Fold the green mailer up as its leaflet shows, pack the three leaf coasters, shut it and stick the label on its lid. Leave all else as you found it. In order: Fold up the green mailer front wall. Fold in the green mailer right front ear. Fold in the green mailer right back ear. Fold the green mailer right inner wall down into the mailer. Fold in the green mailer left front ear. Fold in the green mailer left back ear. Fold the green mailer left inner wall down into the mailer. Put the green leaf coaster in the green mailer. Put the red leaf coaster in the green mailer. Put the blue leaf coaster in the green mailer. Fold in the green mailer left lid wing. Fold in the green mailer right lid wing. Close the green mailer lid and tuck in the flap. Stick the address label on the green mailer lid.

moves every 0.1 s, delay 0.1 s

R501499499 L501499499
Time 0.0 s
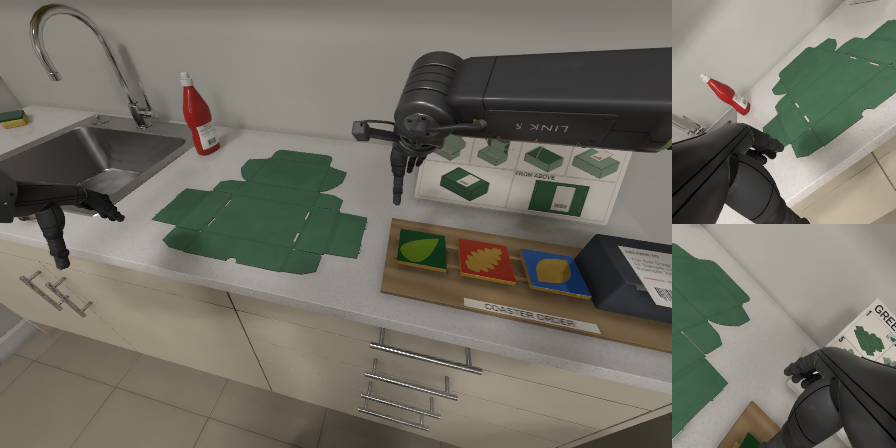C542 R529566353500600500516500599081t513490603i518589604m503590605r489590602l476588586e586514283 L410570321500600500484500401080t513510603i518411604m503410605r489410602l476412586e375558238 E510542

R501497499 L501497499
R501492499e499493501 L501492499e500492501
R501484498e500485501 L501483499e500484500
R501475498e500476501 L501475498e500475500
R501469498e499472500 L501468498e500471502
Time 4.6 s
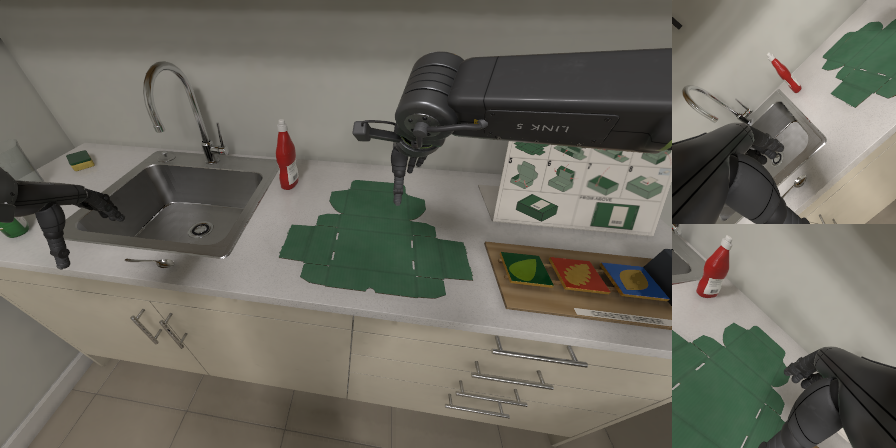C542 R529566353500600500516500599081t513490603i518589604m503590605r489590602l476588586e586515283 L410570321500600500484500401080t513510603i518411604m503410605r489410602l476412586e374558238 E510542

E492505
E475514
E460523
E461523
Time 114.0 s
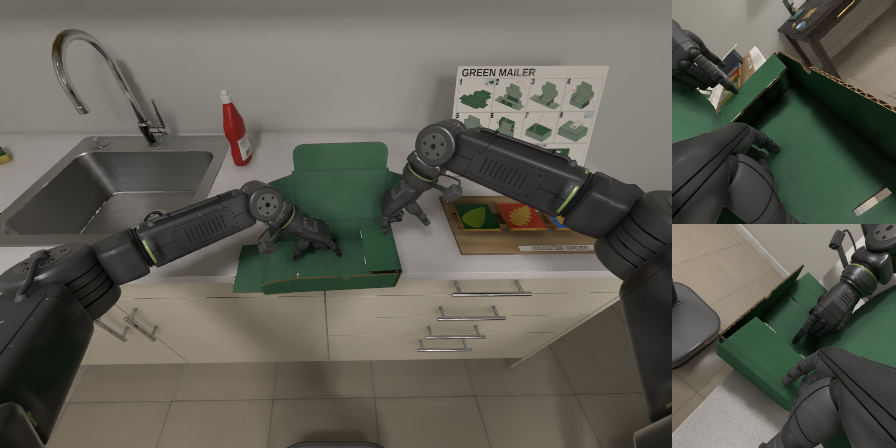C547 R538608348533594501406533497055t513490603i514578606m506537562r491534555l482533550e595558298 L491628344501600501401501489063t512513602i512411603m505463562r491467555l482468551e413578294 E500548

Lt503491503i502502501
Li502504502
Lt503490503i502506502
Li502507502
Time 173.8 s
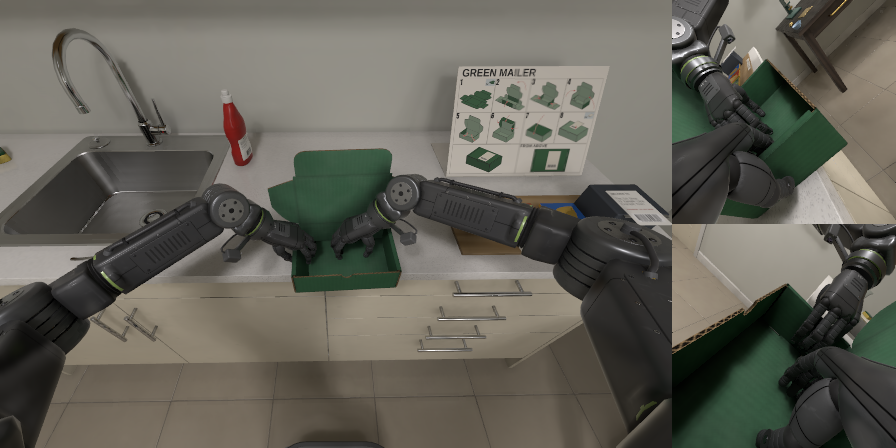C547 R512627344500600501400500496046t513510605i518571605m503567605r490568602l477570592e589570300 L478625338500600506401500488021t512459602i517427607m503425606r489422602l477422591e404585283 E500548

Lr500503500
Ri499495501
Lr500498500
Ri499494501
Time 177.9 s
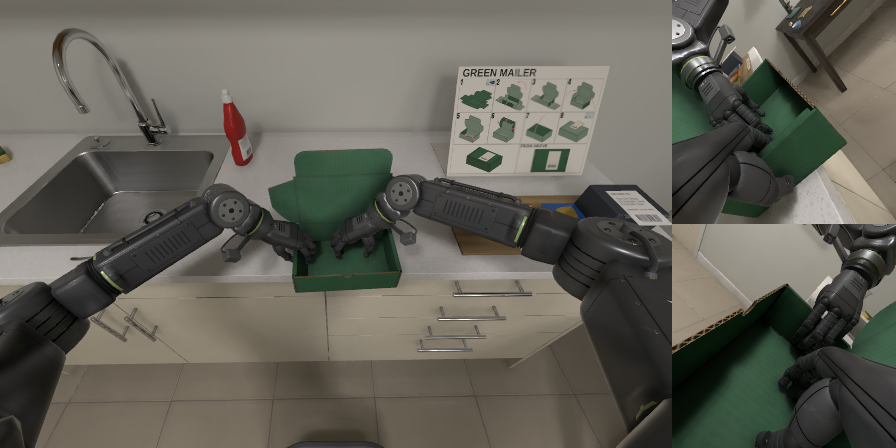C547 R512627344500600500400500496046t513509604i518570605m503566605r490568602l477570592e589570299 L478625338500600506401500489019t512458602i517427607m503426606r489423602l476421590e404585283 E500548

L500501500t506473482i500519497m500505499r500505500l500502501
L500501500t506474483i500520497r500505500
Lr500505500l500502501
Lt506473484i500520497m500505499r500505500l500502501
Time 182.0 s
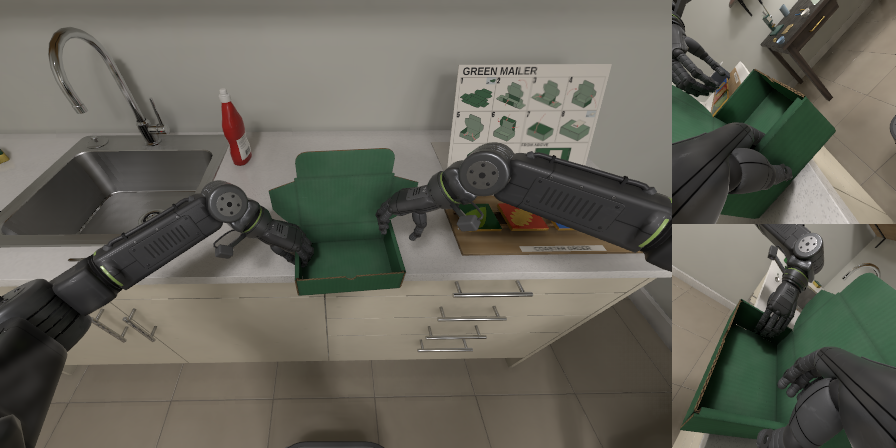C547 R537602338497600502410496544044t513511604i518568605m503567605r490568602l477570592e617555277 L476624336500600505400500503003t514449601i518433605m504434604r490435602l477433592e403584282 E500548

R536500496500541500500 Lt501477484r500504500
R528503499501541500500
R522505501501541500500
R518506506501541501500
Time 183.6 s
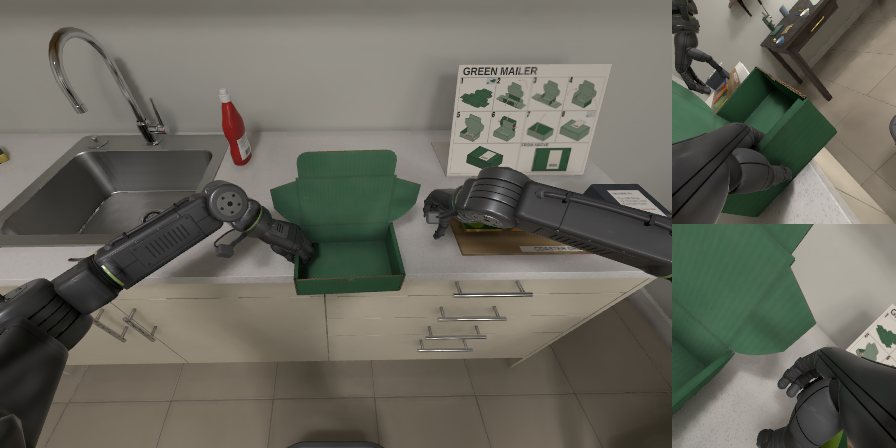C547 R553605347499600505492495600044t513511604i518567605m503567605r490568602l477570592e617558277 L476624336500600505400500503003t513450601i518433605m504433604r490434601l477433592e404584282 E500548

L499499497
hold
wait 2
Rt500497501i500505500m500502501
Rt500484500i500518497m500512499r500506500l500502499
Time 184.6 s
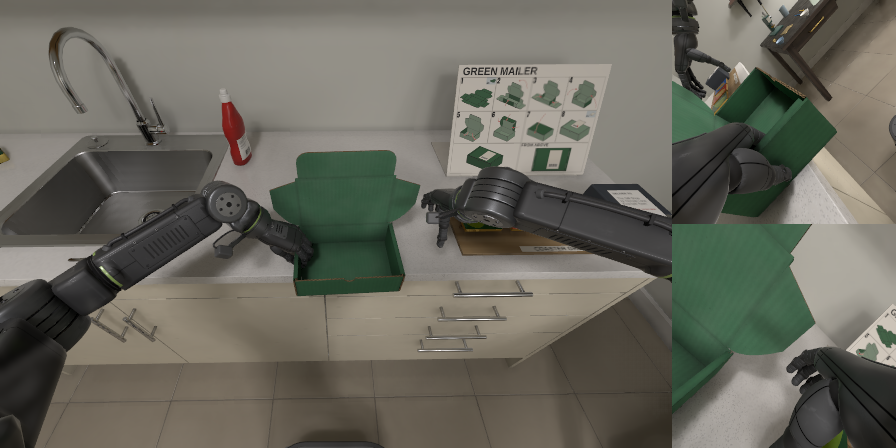C547 R553605347499600505492495600081t512484601i518597598m503590601r489586600l476581589e617558277 L476624336500600505400500503003t513450601i518433605m504433604r490434601l477433592e403584282 E500548

hold
Rr500506496l500505494
Rl499504495
Rt500499499 B504495500
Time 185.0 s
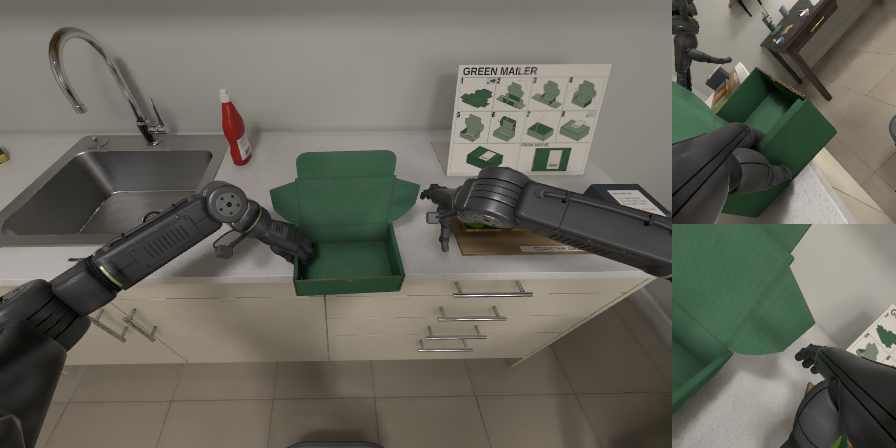C547 R553605347499600505492495600081t512469590i518610590m503611591r489611588l475602574e617558277 L476624336500600505400500503003t513450601i518433605m504434604r490435601l477433592e403584282 E500548

B511485500
B520473500
Lt500479486i500520496 B528463500
B533456500
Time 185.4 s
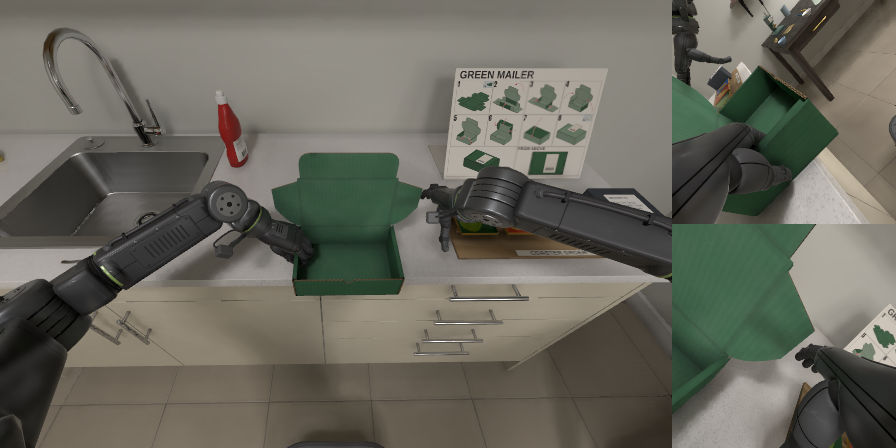C547 R553604348500600506492494600081t512469589i518610590m503611591r489611587l475604571e619559278 L477624337501600505400501503003t513450601i518434605m504434604r490434601l477433592e406584284 E500548

B535453500
B535454500
B531460500
Lt500480487i499519496m500506498 B524469500
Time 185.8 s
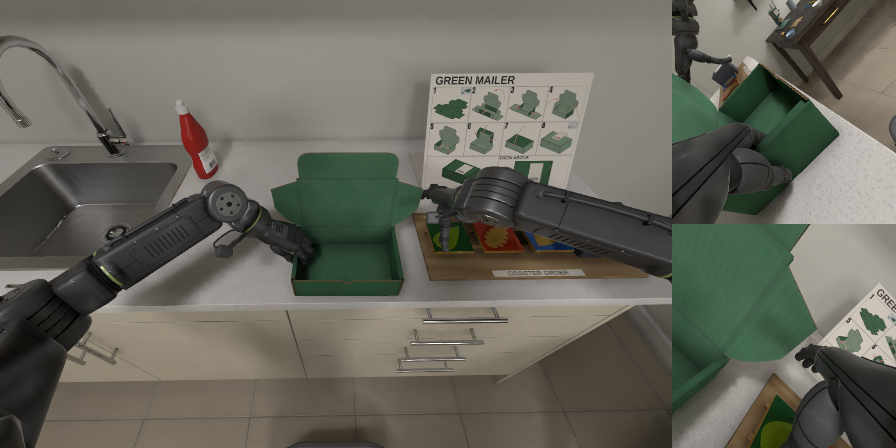C547 R552605347499600505492495600081t512469589i518610590m503611591r489611587l474604571e618558278 L476624336500600505400500503004t513450601i518434606m504434604r490434601l477433592e404584283 E500548

B515480500
B506491500
hold
hold
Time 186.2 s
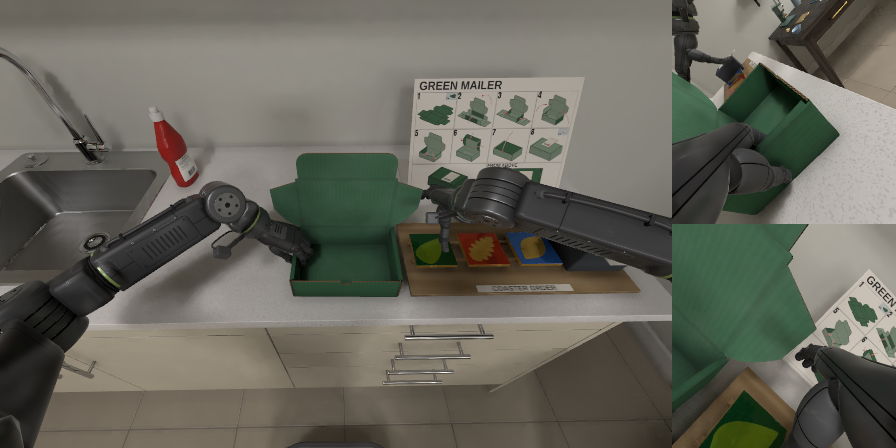C547 R552605346499600505492495600081t512469589i518610590m503611591r489611587l474604571e615558275 L475624335500600505400500503004t512451601i518434606m504434604r490434601l477433592e401584280 E500548

hold
R502501501500501500500
Lt500481488i500518497r500504499
hold
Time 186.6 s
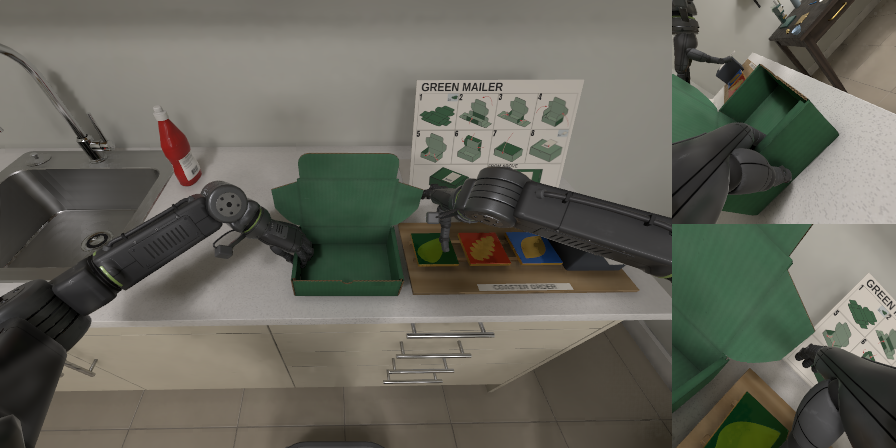C547 R553605347499600505492495600081t512469589i518610590m503611591r489611587l474604571e617558277 L476624336500600505400500503004t512451601i518434606m504434604r490434601l477433592e404584282 E500548

R499499498
Li500518496l500502500
Lt500482489i500517496
Lt500483490
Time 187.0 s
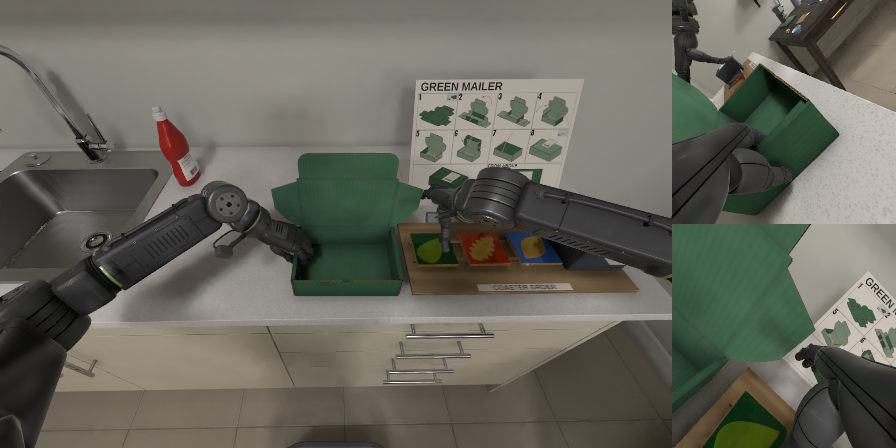C547 R553605347500600506493494600081t512469589i518610590m503611591r489611587l474604571e617558277 L476624336500600505400500503004t512451601i518435606m504434604r490434601l477433592e403584282 E500548

Ll500499500
Ri500498501m500499500r500499501l500499501 Lt499483490i499515497
Rt500505505i500494505m500494505r500495504l502495505 Lt500492496i500507499m500502499r500502500
Rm500495504l502495505 Lt501500500i500499500m500499500r500499500l500501500
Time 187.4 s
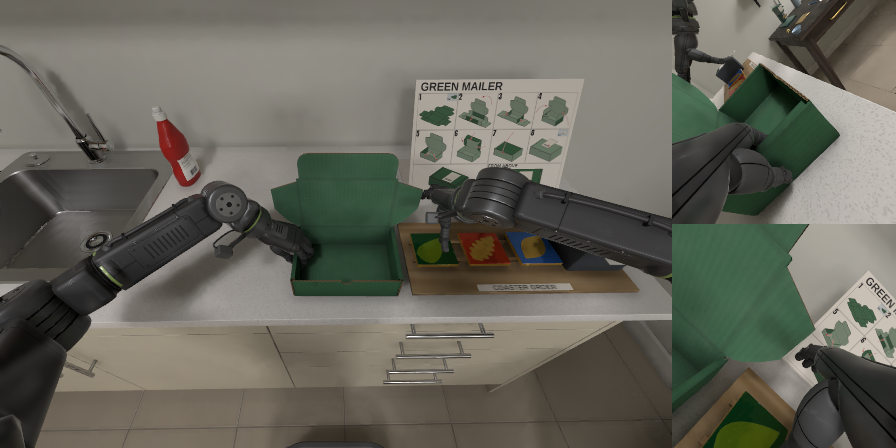C547 R553605347500600506493494600081t512469589i518609591m503610591r489611588l475603572e617558277 L476624336500600505400500503004t512451602i518435606m504434603r490435601l477434592e403584282 E500548

Ri500495504m500495504r500495504l501497503 Lt500501500m500499500l500499500
Ri500496503m500495504r500495504 Lt500501500i500499500m500498500r500498500
Rt500502501m500496503r500496503 Lt499502500i500498500m500498500r500498500l500497500
Rt500502501r500497502 Lt500503499i500497500m500497500r500497500l500496500
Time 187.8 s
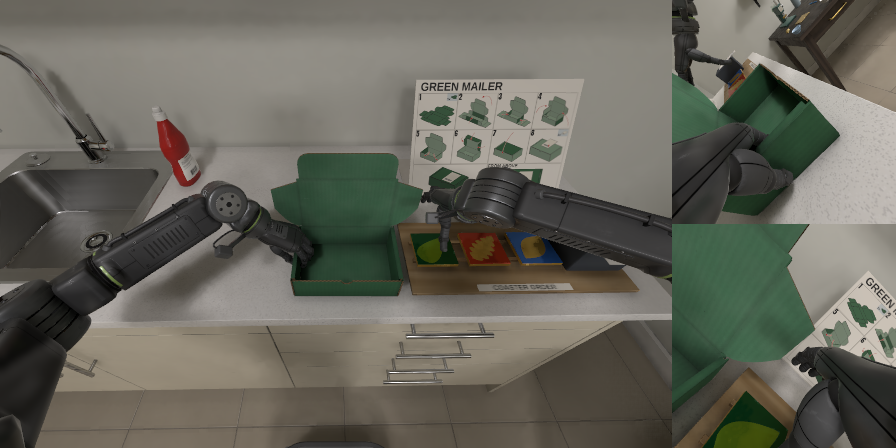C547 R553605347500600506493494600081t512474594i518603596m503604596r489605593l477597579e617558277 L476624336500600505400500503008t513453602i518433606m504433604r490433601l477433592e403584282 E500548

Rt500502501i500498500 Lt500516501i500494500m500494501r500495500
Rt500504502i500496501m500498500 Lt500522502i500497500m500496502r500497501l500498500
Rt500501501i499500500m500500499 Lt500522502i500500499m500499501r500499501l499500500
Rt500502501i500499501m500499500 Lt500514501i500504499m500502500r500502501l499502500
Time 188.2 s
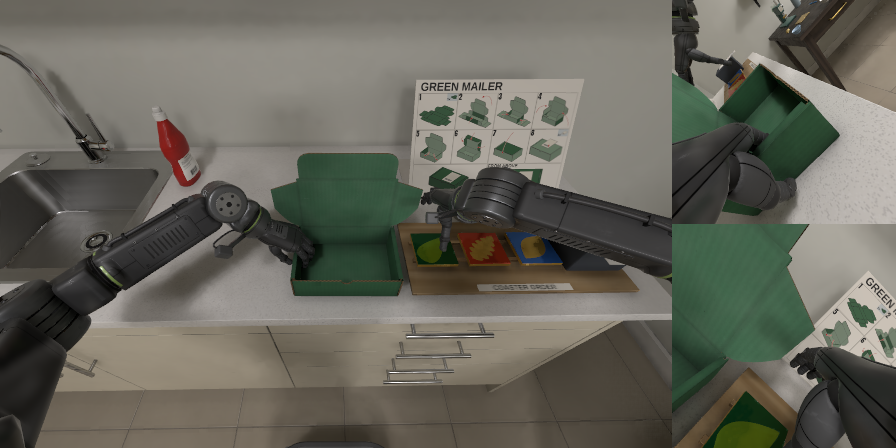C547 R553605347500600506493494600081t512478596i518599597m503601598r490602595l477597578e617558277 L476624336500600505400500503030t512470603i518428606m504427605r490428602l477429592e403584282 E500548

Rt500499500i500502500m500501500 Lt500508501i500504500m500504500r500504500l500503500
Li500504500m500504500r500504500l500504500
Ri500501499m500501500 Li500505500m500504500r500504500l500504500
Lm500504500r500504500l500505500
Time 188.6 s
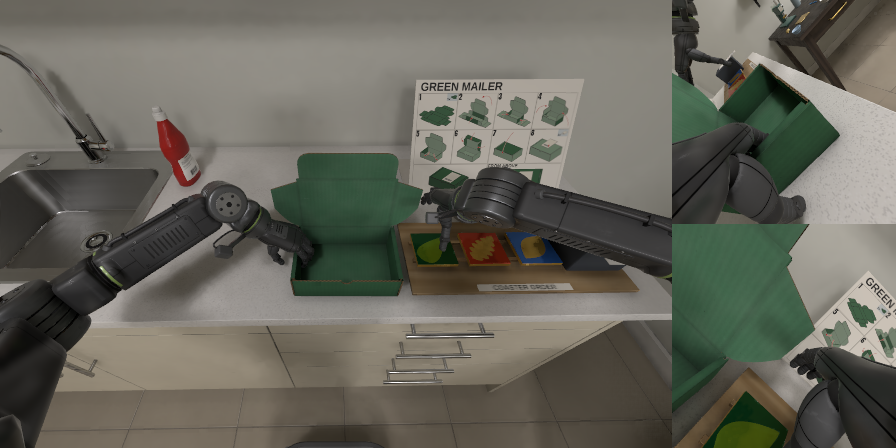C547 R553605347500600506493494600081t512477596i518601597m503601598r490602595l477598578e617558277 L476624336500600505400500503036t512481605i518433605m504431605r490432602l477433592e403584282 E500548

Lm500505500r500505500l500505500
Lm500505500r500505500
Lm500505500r500504500
Li500501500m500504500
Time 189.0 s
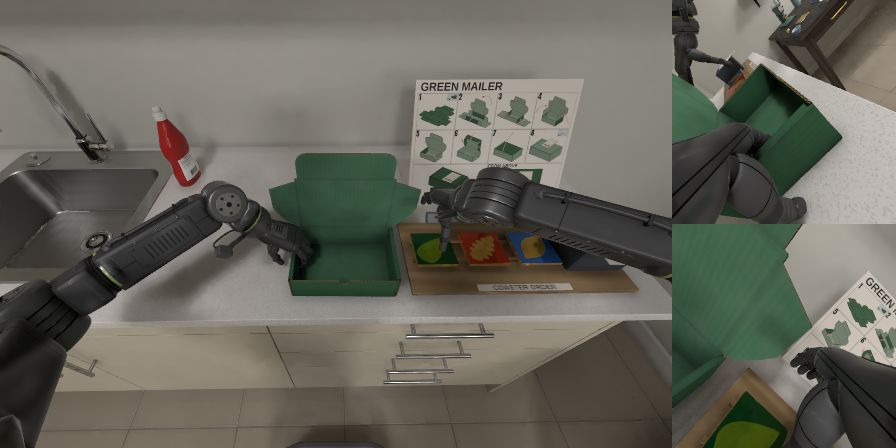C547 R553605347500600506493494600081t512477596i518601597m503602598r490602595l477598578e617558277 L476624336500600505400500503033t512481605i518436605m504436605r490437602l477438592e403584282 E500548

Li500502500
Li500504500
L503499499500499500500
L507498498500497500500
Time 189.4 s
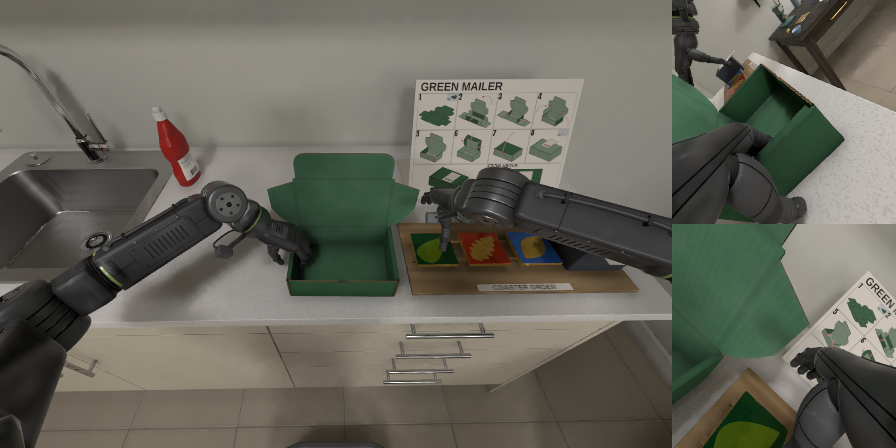C547 R553605347500600506493494600081t512477596i518601597m503602598r490602595l477598578e617558277 L476624336500600505400500503029t512481605i518439605m504440605r490439602l477438592e403584282 E500548

L511498498500495500500
L513497498501494500500
L511494498
L507489497
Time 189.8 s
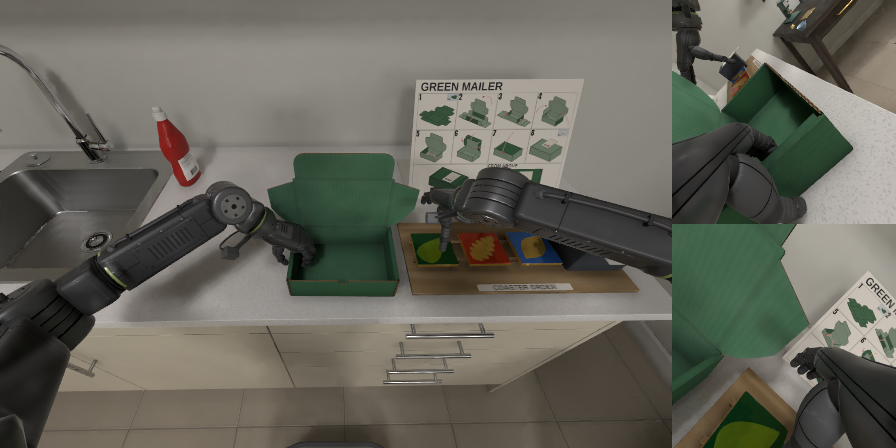C547 R553605347500600506493494600081t512477596i518601597m503602598r490602595l477598578e617558277 L479624336500600505400500498028t512481605i518440605m504440605r490440602l477438592e404585283 E500548

R502509498500502500500 L503481496500499500500
R506524498500504500500 L500472494
R507528498500504500500 L496466493e492482504
R505519498500503500500 L491465492e487476503
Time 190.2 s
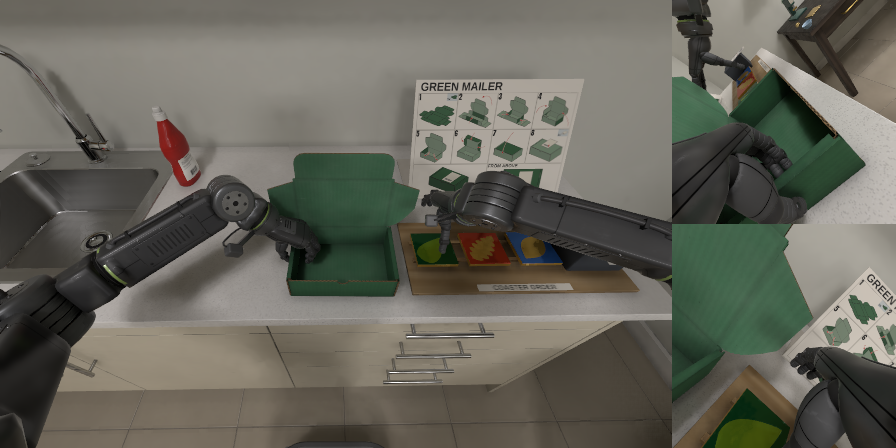C547 R554610347500600505496495600081t512477596i518601597m503602598r490602595l477598578e617561276 L481617334500600505400500496028t512481605i518440605m504440605r490440602l477438592e404582284 E500548

L487473494e485479499
L485487496e488488496
L487500498
L492510499
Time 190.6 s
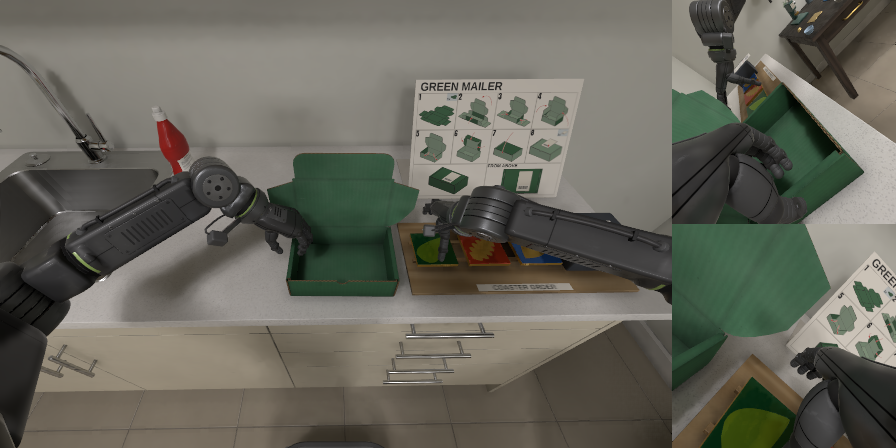C547 R555613347500600505497495600081t512477596i518601597m503602598r490602595l477598578e617562276 L477609333500600506400500496028t512481605i518440605m504440605r490440602l477438592e399576283 E500548

L496515499
L498516499
L499513499
hold
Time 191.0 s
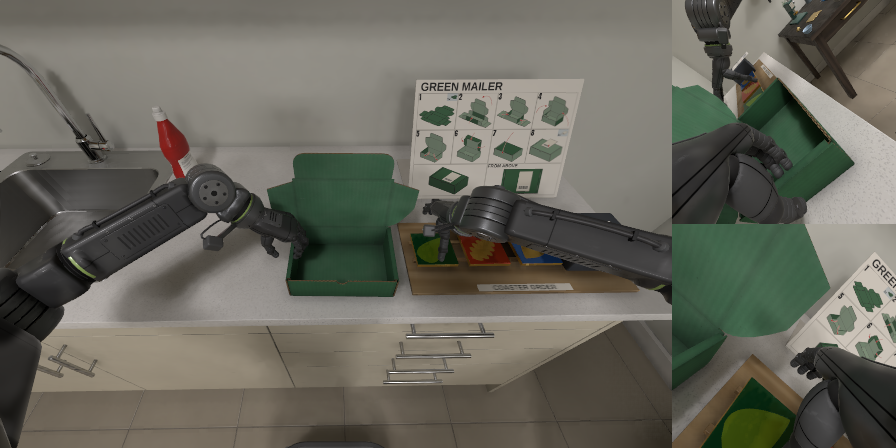C547 R555613347500600505497495600081t512477596i518601597m503602598r490602595l477598578e617562276 L476613333500600505400500496029t512481605i518440605m504440605r490440602l477438592e399578282 E500548

hold
R500500499
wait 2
R500499499
hold
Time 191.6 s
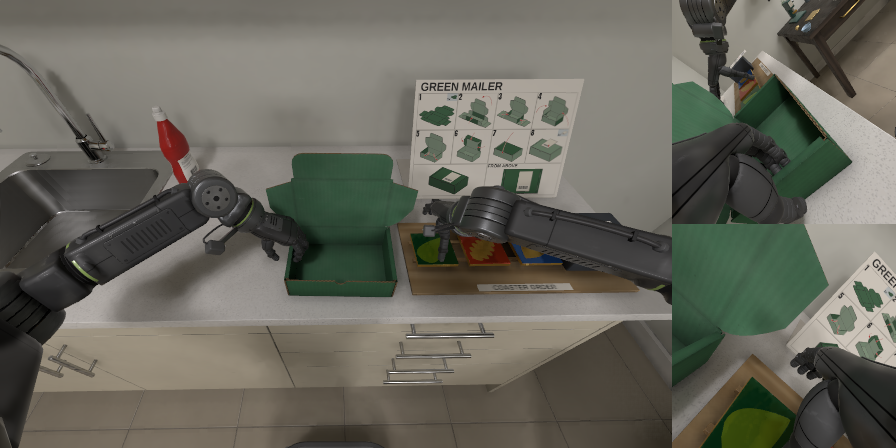C547 R555613347500600505497495600081t512477596i518601597m503602598r490602595l477598578e617562276 L475615333500600505400500496028t512481605i518440605m504440605r490440602l477438592e399578282 E500548

hold
hold
hold
R500499498
R500498497
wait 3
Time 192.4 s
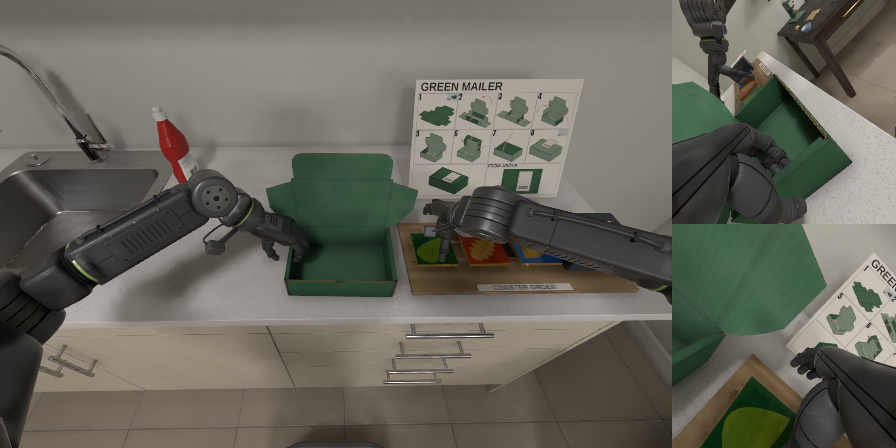C547 R555613346500600505497495600081t512477596i518601597m503602598r490602595l477598578e617562276 L475615333500600505400500496028t512481605i518440605m504440605r490440602l477438592e399578282 E500548

L501494499500501500500
L501489500
L501484500500502500500
L498484499
L494488499
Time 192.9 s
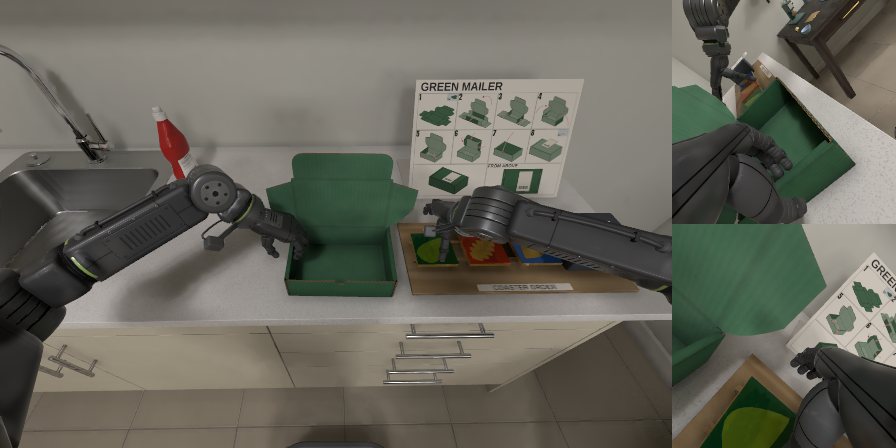C547 R555613346500600505497495600081t512477596i518601597m503602598r490602595l477598578e617561276 L476612333500600505400500497028t512481605i518440605m504440605r490440602l477438592e399577283 E500548

L490495499
L491503499
L494508499
L497510499
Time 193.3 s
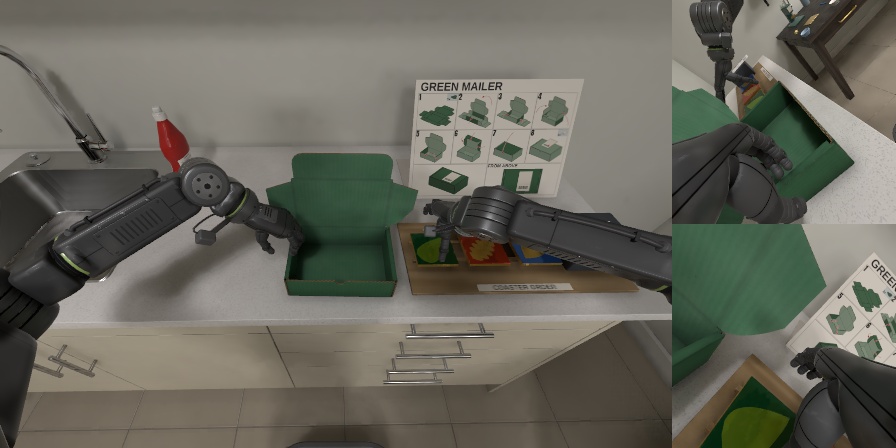C547 R555613346500600505497495600081t512477596i518601597m503602598r490602595l477598578e617561276 L473610333500600505400500498028t512481605i518440605m504440605r490440602l477438592e398577281 E500548

L498510499
L497512499
L496514499i500500501
L496514500m499499502
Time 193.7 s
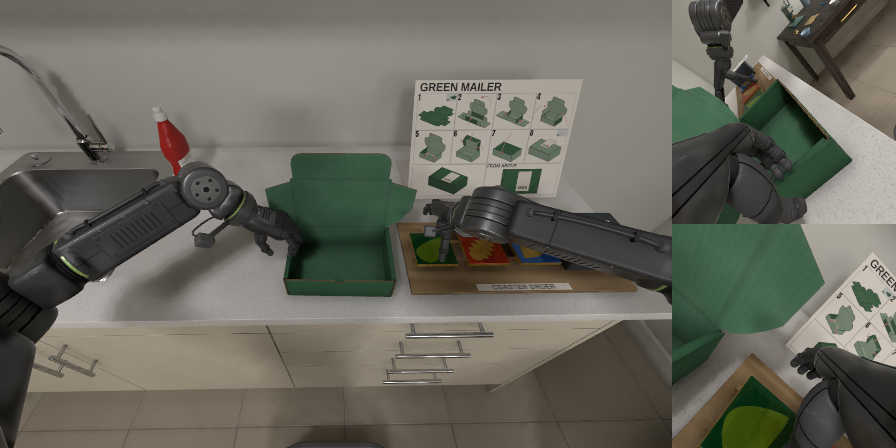C547 R555613347500600505497495600081t512477596i518601597m503602598r490602595l477598578e616562276 L473612334501600506400501498027t512481605i518441604m504441604r490440602l477438592e397577282 E500548

hold
Lm500497503
R499500501 Li501497502
Li501496502m500494503
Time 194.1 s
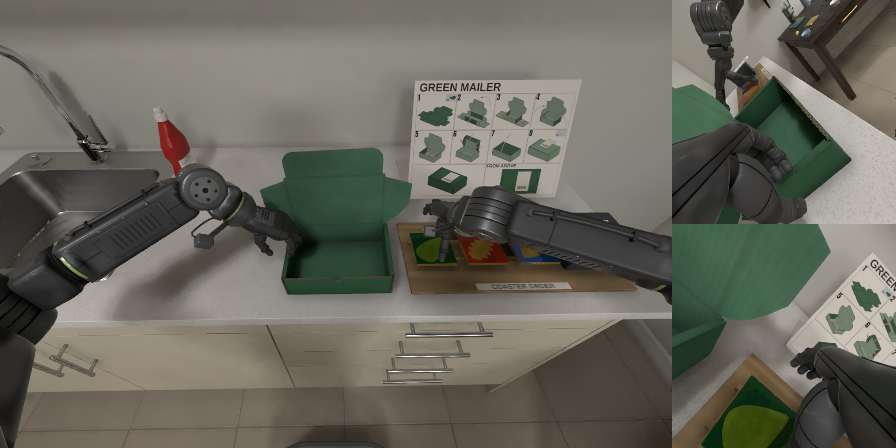C547 R555613347500600505497495600081t512477596i518601597m503602598r490602595l477598578e616562277 L472612334502600506400502498025t512481605i517443604m503444604r490440602l477438592e397577282 E500548

Li501494503
Lm499492504
Li501493503
Li501494502m499493503
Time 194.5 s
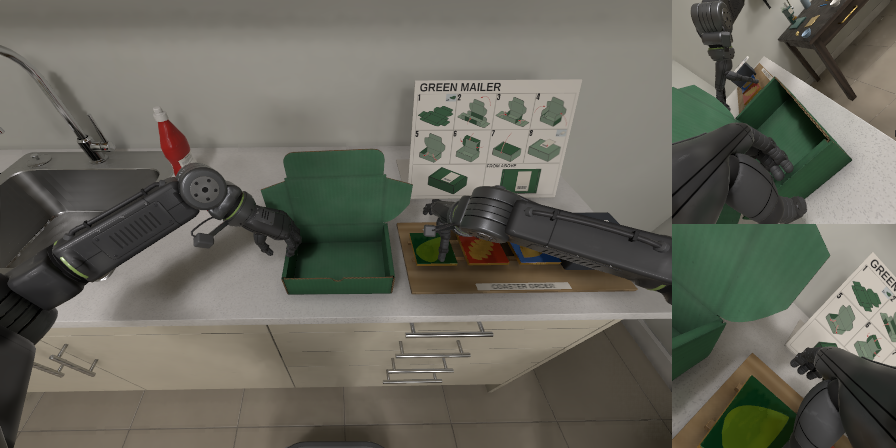C547 R555613347500600505497495600081t512477596i518601597m503602598r490602595l477598578e616562277 L472612334502600506400502498027t512481605i518441606m503441605r490440602l477438592e397577282 E500548

Li501495501
hold
Li501496500
R499506500
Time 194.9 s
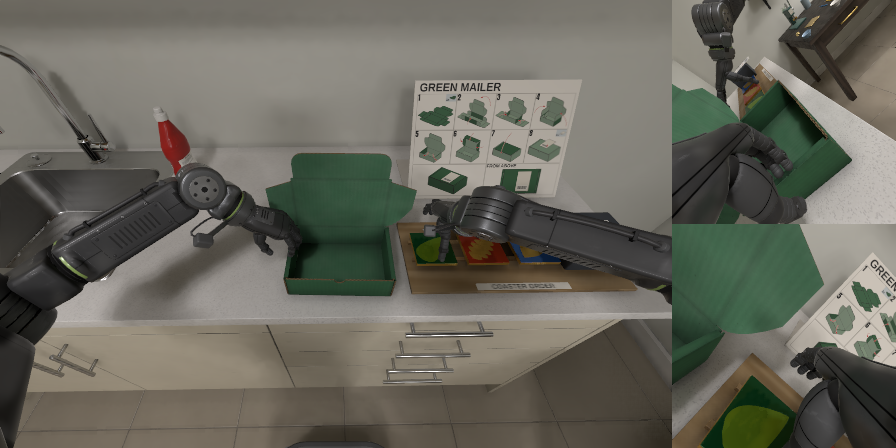C547 R555613347500600505497494600081t512477596i518601597m503602598r490602595l477598578e616562277 L473612334502600506400502498029t512481605i518440606m503439605r490440602l477438592e397577282 E500548

R499518499500498500500 Li501497500
R499528499
R499531500
R499527500 Lm499496504
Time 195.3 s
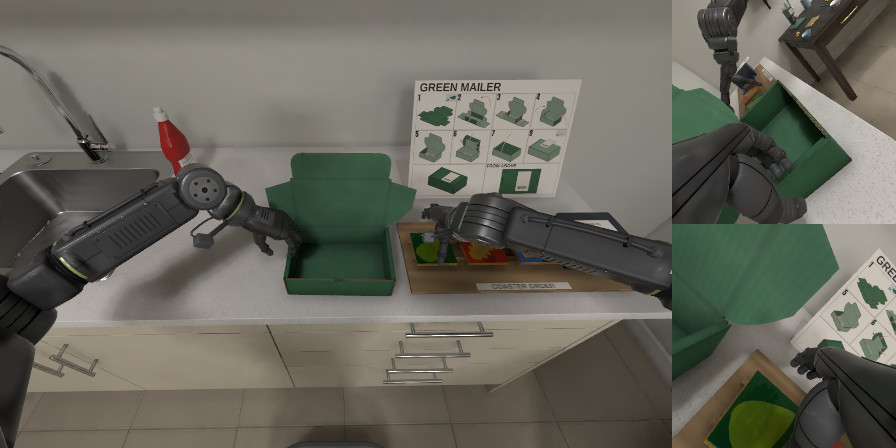C547 R555617347499600506496494600081t512477596i518601597m503602598r490602595l477598578e616564277 L472612334502600506400502498029t512481605i518439605m503440604r490440602l477438592e397577282 E500548

R499520500 Li501498500
R500513500
hold
hold
